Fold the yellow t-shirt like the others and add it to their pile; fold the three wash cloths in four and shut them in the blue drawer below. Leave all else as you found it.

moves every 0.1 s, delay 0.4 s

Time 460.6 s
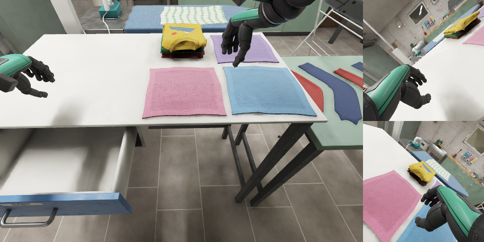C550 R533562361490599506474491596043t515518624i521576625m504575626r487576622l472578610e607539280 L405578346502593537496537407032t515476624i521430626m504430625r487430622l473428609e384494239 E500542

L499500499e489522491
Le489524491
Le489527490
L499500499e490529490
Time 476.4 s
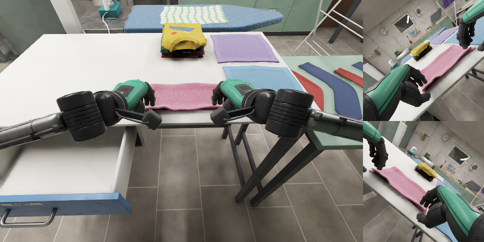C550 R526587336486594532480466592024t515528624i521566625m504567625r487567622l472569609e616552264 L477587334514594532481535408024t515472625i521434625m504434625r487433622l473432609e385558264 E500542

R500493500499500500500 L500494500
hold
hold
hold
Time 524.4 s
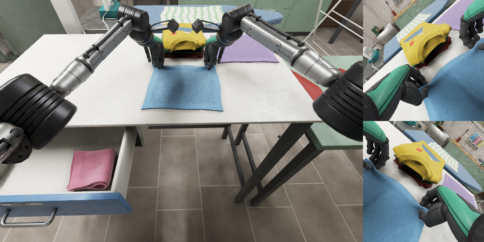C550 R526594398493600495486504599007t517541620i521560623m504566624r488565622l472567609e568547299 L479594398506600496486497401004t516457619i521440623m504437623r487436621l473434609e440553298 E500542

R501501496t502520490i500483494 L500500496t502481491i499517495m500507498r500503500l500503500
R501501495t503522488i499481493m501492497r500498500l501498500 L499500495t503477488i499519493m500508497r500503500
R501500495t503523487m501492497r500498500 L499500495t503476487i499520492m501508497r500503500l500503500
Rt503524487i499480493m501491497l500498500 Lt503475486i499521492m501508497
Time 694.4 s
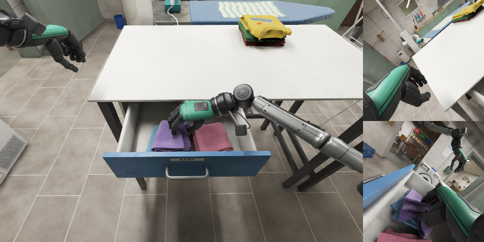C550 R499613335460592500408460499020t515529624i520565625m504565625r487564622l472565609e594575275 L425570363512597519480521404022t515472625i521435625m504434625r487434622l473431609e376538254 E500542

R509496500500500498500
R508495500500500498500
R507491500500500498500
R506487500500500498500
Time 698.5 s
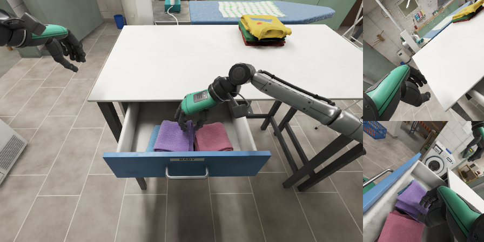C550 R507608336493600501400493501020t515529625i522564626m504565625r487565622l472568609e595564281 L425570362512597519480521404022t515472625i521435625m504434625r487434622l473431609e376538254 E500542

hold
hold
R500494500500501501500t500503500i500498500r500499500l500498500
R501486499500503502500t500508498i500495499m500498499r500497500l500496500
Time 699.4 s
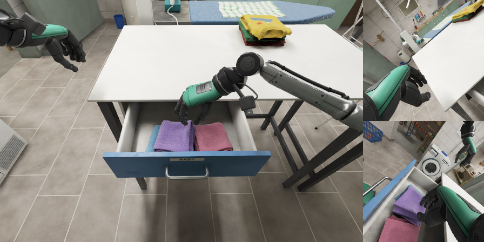C550 R507599335489599501401489504016t515532624i521562625m504565625r487564622l472566609e598561281 L425570362512597519480521404022t515472625i521435625m504434625r487434622l473431609e376538254 E500542

R501491499501510505500t500500501i500498500m500498500r500498500l501499500
R502494498501511506500t500501500i500499500
R502495498501512506500t501508497i500495499m500497499r500498500l500498500
R502496498502513506500t500499500i501500500m500499500r500499500
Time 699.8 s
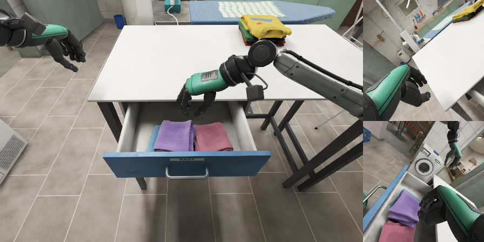C550 R508588335483598503403483516011t515535624i521560625m504562625r487560622l472562609e603558278 L425570362512597519480521404022t515472625i521435625m504434625r487434622l473431609e376538254 E500542

R502496498503514507500t500505499i500498499m500498499r500499500
R502496498503515507500t499495502i500502501m500499501
R502497498504515507500t500501500i500499500m500499500r500499500l500499500
R502497497504515507500t501510496i500494498m500497499r500499500
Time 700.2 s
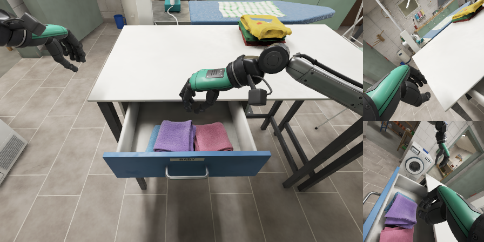C550 R508586334477597507407476529004t516539623i521556625m504560625r487558622l473561609e606558274 L425570362512597519480521404022t515472625i521435625m504434625r487434622l473431609e376538254 E500542

R502498497504515507500t500501501i500497500m500496500r500496500l500496500
R501498497505515507500i500499501r500495500l500494500
R500499497505515506500t499498502i500498501m500497501r500495500e504509487
R501499497505515506500t500502500i500496500m500496500
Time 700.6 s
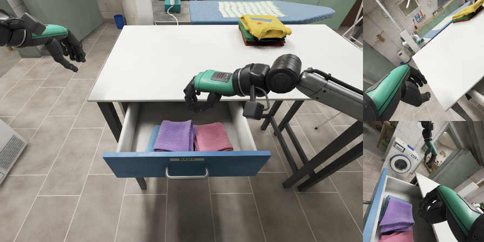C550 R508585334470594517418465546003t515539623i521556625m504558625r487557622l472559609e611558268 L425569362512597519480521404022t515472625i521435625m504434625r487434622l473431609e376538254 E500542

R501499497506515505500t501509497i500495498m500497499
R500501497506515505500t503523490i499488495m501494497
R500501498506515505500t503526488i498486494m501494497
R500501498507516504500t502516493i499491496m500497498
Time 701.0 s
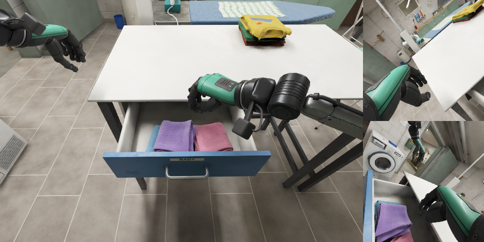C550 R509584333466589530433455559000t515540624i521553625m504554625r487552622l472554609e614561262 L425570362512597519480521404022t515472625i521435625m504434625r487434622l473431609e376538254 E500542

R500501497507516504500t501505498i500495498m500499500
R500502497508517504500t501498500i502498499m500501500
R500503497508517503500e479530489
R500503497508517502500
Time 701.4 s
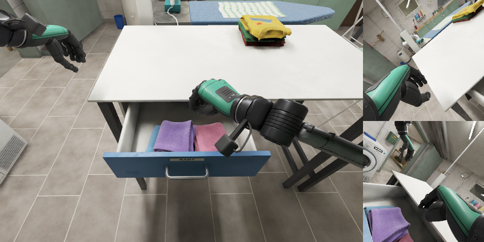C550 R509584333467584544451445568000t514546623i521553626m505551624r487551622l472553609e612570257 L425570363512597519480521404022t515472625i521435625m504434625r487434622l473431609e376538254 E500542

R499503497508516502500
R499503497507515502500
R499503497506514501500m500499500
R499502498506512500500
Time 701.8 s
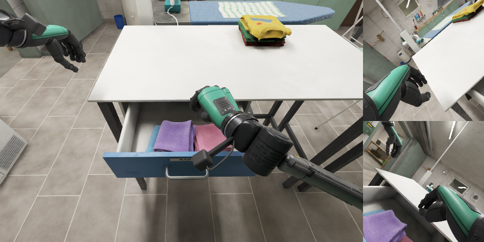C550 R509585332475577559471436571000t515543623i522553625m504552625r487551622l472553609e605582251 L425570363512597519480521404022t515472625i521435625m504434625r487434622l473431609e376538254 E500542

R499502498505510500500
R500501499504507500500
R500501499502504500500
R500500499501502500500t501502500i499498500
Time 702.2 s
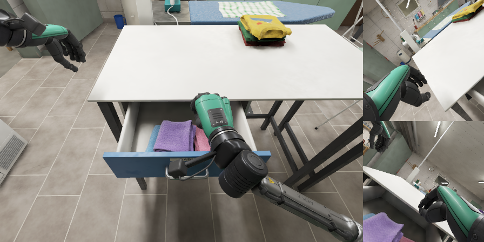C550 R510585331487570570488428569000t515543623i522553625m504552625r487551622l472553609e595592247 L425570362511597519480521404022t515472625i521435625m504434625r487434622l473431609e376538254 E500542

R500500500
Ri499497499
hold
B499500500
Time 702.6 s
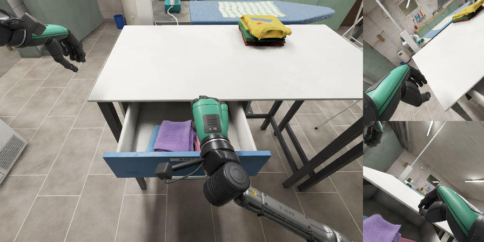C550 R510586331495566575495425566000t515543623i522553625m504551625r487551622l472553609e590596245 L425570362511597519480521404022t515472625i521435625m504434625r487434622l473431609e376538254 E500542

B491500500
B476500500
B460500499
B449500499
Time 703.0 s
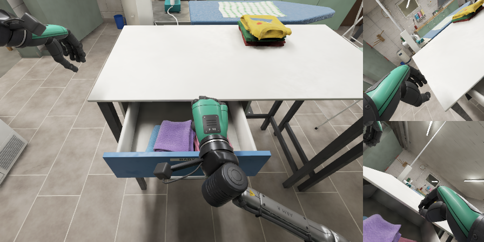C550 R510586331495566575496425565000t515543623i521553625m504551625r487551622l472553609e590596245 L425570362511597519480521404022t515472625i521435625m504434625r487434622l473431609e376538254 E500542

B445500499
B448500500
B458500500
Ri500498499 B473500500
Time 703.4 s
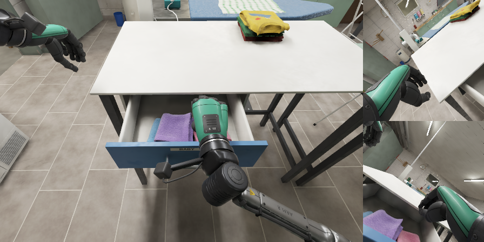C550 R510586330495566575496425566000t515543623i521553625m504551625r487551622l472553609e590596247 L425570362512598519480521404022t515472625i521435625m504434625r487434622l473431609e376538256 E500542

hold
hold
hold
Ri500497499
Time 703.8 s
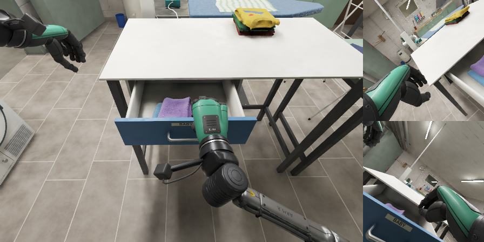C550 R510586331495565576496424565000t515543623i521553625m504551625r487551622l472553609e590597248 L425569363511597520480522404022t515472625i521435625m504434625r487434622l473431609e376538257 E500542

hold
hold
Ri499497499
hold
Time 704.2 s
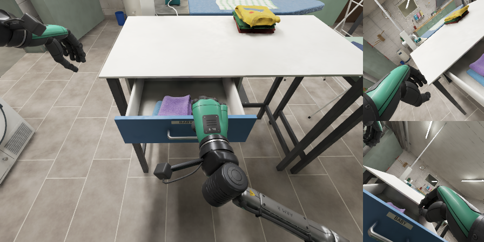C550 R510586330495566575496425566000t515543623i521553625m504551625r487551622l472553609e590596244 L425570362511598519480521404022t515472625i521435625m504434625r487434622l473431609e376538253 E500542

hold
hold
R499503499
R499507499
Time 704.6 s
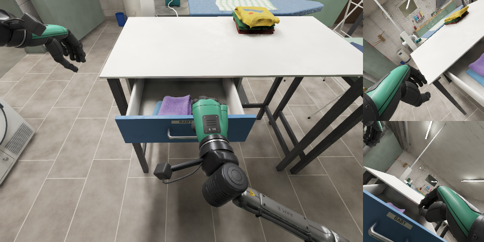C550 R510586331495566575496424565000t515543623i521553625m504551625r487551622l472553609e590596246 L425569363511597519480521404022t515472625i521435625m504434625r487434622l473431609e376538255 E500542

R498513500500501500500i500498499
R497518501501502500500
R496522500501502500500
R496524500501502500500
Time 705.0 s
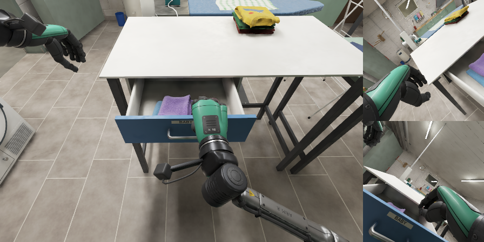C550 R509587331495566575496424565000t515543623i521553625m504551625r487551622l472553609e589597245 L425569363511597519480521404022t515472625i521435625m504434625r487434622l473431609e376538254 E500542

R497523500501502500500
R497521500500502500500i500497499
R497516500e496502500
R498511501500501500500e498501502
